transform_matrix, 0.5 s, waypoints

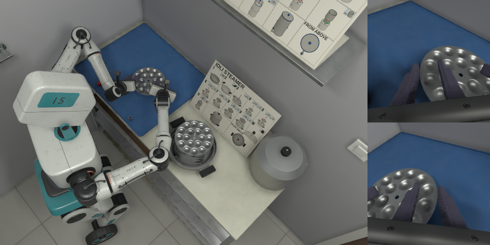R 593 229 912, 35 76 -54, 75 -58 -33, 39. L 472 321 910, 63 56 -54, 77 -56 32, 39. Base. Camera 149 -693 2394, 26 39 -88, 89 -45 6
right matrix: 0.561 0.750 0.351 0.593 0.293 -0.576 0.763 0.229 0.774 -0.326 -0.543 0.912; gripper: 0.039
left matrix: 0.121 0.767 0.630 0.472 0.616 -0.556 0.558 0.321 0.778 0.321 -0.540 0.910; gripper: 0.039
base: 0.000 0.000 0.000

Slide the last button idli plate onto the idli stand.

right matrix: 0.568 0.754 0.330 0.583 0.294 -0.560 0.775 0.238 0.769 -0.343 -0.540 0.912; gripper: 0.038
left matrix: 0.117 0.752 0.649 0.476 0.627 -0.562 0.539 0.318 0.770 0.344 -0.537 0.912; gripper: 0.038
base: 0.000 0.000 -0.006
